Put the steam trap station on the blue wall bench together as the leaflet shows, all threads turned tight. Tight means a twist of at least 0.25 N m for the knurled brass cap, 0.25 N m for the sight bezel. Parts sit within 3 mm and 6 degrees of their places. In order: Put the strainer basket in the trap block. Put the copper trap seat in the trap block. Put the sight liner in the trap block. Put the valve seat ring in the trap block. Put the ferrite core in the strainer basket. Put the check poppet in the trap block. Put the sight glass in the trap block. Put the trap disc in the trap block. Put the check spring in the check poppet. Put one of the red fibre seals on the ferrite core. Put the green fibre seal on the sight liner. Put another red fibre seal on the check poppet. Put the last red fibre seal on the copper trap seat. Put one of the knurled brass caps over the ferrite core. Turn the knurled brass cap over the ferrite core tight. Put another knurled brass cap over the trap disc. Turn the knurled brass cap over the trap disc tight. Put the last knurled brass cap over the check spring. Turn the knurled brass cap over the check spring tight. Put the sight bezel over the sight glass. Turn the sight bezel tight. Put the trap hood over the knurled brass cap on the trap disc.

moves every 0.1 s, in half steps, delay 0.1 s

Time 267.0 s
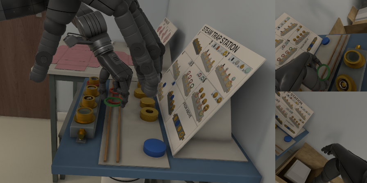C524 R491527318500600500599500511096t515488623i521606624m504606625r487607622l472604602e429530271 L492580415500600500415500553033t515486624i515421625m506456569r490460561l479460555e430522495

L448474439
L447488437
L445502436e519480462
L449512442
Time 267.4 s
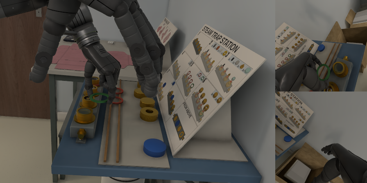C524 R491527318500600500599500511096t515488623i521606624m504606625r487607622l472604602e429530271 L482576402500600500415500553033t515486624i515421625m506456567r490459560l478460555e433518488

L465518459
L481518479
hold
hold
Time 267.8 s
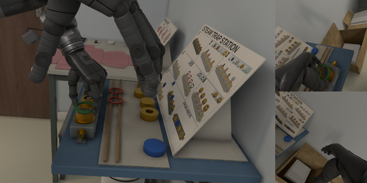C524 R491527318500600500599500511096t515488623i521606624m504606625r487607622l472604602e429530271 L476579395500600500415500553033t515486624i515421625m506456567r490459560l478460555e436518484

L497498503
hold
hold
L497500501
L499502504
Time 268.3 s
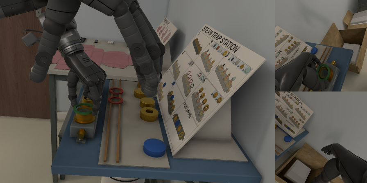C524 R491527318500600500599500511096t515488623i521606624m504606625r487607622l472604602e429530271 L476579395500600500415500553033t515486624i515421625m506456567r490459560l478460555e436518484

L498504506
L499506504
L497508501
L497508501
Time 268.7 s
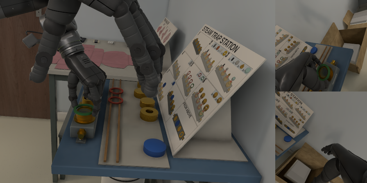C524 R491527318500600500599500511096t515488623i521606624m504606625r487607622l472604602e429530271 L476581395500600500415500553033t515486624i515421625m506456567r490459560l478460555e436519485

L497508501
L497508501
L497510501
L497508501
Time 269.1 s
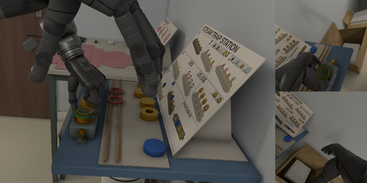C524 R491527318500600500599500511096t515488623i521606624m504606625r487607622l472604602e429530271 L476583395500600500415500553033t515486624i515421625m506456567r490459560l478460555e436520485

L497508501
L497508501
L497508503
hold
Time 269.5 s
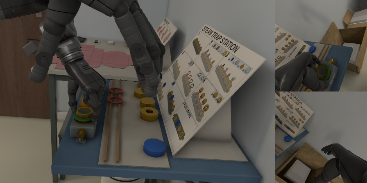C524 R491527318500600500599500511096t515488623i521606624m504606625r487607622l472604602e429530271 L476585395500600500415500553033t515486624i515421625m506456567r490459560l478460555e437521485

L497498501
L499498502
hold
hold
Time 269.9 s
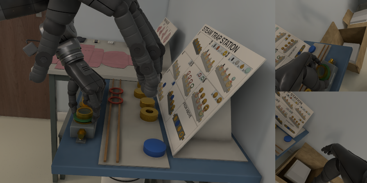C524 R491527318500600500599500511096t515488623i521606624m504606625r487607622l472604602e429530271 L476585395500600500415500553033t515486624i515420625m506456567r490459560l478460555e437521485

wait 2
L497498503500504500500t500496500i501505500m500500499r500499499l500500499
L497498503500508500500t500499500i500502500r500500499
Lt500501500i500499500m500500501r500501500l500500501
L499494502t500501500i500499500m500500501r500500501l500500501
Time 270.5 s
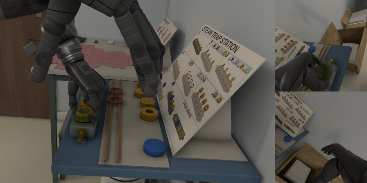C524 R491527318500600500599500511096t515488623i521606624m504606625r487607622l472604602e429530271 L476585395500600500417500556034t515487625i515420625m506456567r490459559l478460554e436522485

L497476501500496500500t500502500i500498500
L501458504t500502500i500497500
L507450523500516500500t500504500i500495500m500500501r500500501
L518458548500540500500m500500504r500500502l501500502
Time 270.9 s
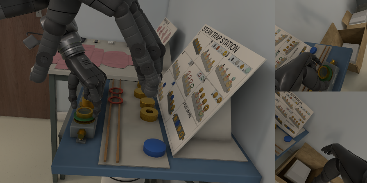C524 R491527317500600500599500511096t515488623i521606624m504606625r487607622l472604602e429530271 L477579397500600500418500557039t515490625i515416625m506456568r490459560l478460555e435519487

L527472572500554500500i500498500m500500505
L534490583500556500500m500500504r500500502
L537502588500558500500m500500503r500500502l500500502
L536510585500558500500r500500502
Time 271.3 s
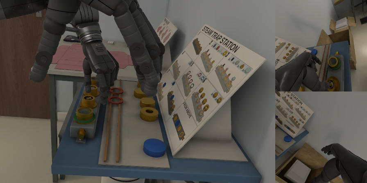C524 R491526318500600500599500511096t515488623i521606624m504606625r487607622l472604602e429530271 L484576412500600500445499583042t515492625i515414625m506457573r490459563l478460557e429526498

L534512584500558500500r500500502
L532516584500556500500e503540505
L532522584498554499500r500501501l501501501
L532528578498546499500r500501501
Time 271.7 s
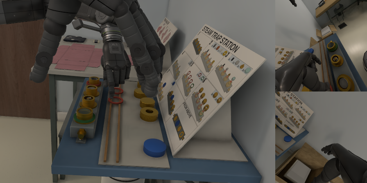C524 R491527318500600500599500511096t515488623i521606624m504606625r487607622l472604602e429530271 L491579428499600500480500598042t515492625i515414625m506457574r490459565l478460559e428535500

L523530558501530498500
L514526536503516499500
L503516516
hold
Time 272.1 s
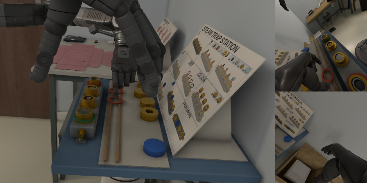C524 R491527318500600500599500511096t515488623i521606624m504606625r487607622l472604602e429530271 L494585437499600500494500600042t515492625i515414625m506457574r490460566l479461559e430540499

hold
hold
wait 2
L498518499t500499500i500502500
L498534499t500497500i500505500
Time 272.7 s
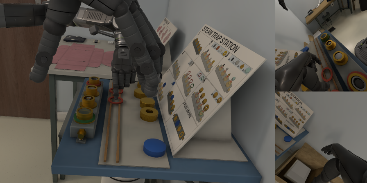C524 R491527318500600500599500511096t515488623i521606624m504606625r487607622l472604602e429530271 L495586437500600500494500600042t515492625i515415625m506457574r490460566l479461559e430540499

L498540499t500499500i500501500
L499528502t500497500i500503500
L497516501t500500499i500498500
Lt500501500
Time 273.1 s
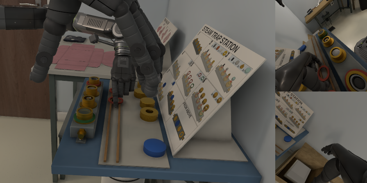C524 R491527318500600500599500511096t515488623i521606624m504606625r487607622l472604602e429530271 L495592437500600500494500600037t515489624i515418625m506457574r490460566l479461559e430544499

Lt500501500
hold
hold
L499498502500496500500t500495500i500505500
L499498502498494499500e499492502
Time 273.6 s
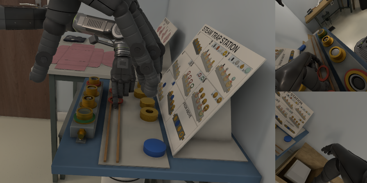C524 R491527318500600500599500511096t515488623i521606624m504606625r487607622l472604602e429530271 L495592437500600500494500600038t515490624i515417625m506457574r490460566l479461559e430544499

Lt500495500i500505500e497492503
L497498501500498500500t500496500i500505500
Li500505500
Lt500497500i500505500
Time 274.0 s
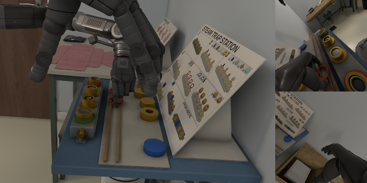C524 R491527318500600500599500511096t515488623i521606624m504606625r487607622l472604602e429530271 L495592437500600500491500600030t515485624i515422625m506457574r490460566l479461559e429543500

Lt500499500i500502500
Lt501495499i501505499m500500498r500500498l500500498
Lm500500497r500500497
L497494501t501494499i501506499m500500497r500500497l501500497
L496476499t500494500m500500497r500500497
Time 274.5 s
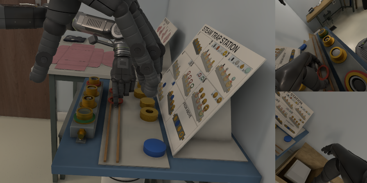C524 R491527318500600500599500511096t515488623i521606624m504606625r487607622l472604602e429530271 L495593437499600500491500600029t515484624i515424625m506457572r490460563l479461557e429543500

L492456493m500500497r500500497l500500498
L474438471501490498500m500500497l500499498
L452432447500478500500
L435440427500468500500m500499498r500499499l500499499
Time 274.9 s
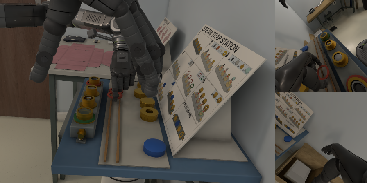C524 R492527318500600500599500511096t515488623i521606624m504606625r487607622l472604602e429530271 L492584433500600500487500599029t515484624i515424625m506456568r490460560l479460555e427537501

L431456421500464500500e484454512
L435480427498464499500e487456506
L444498438497464501500
L462512461497472501500
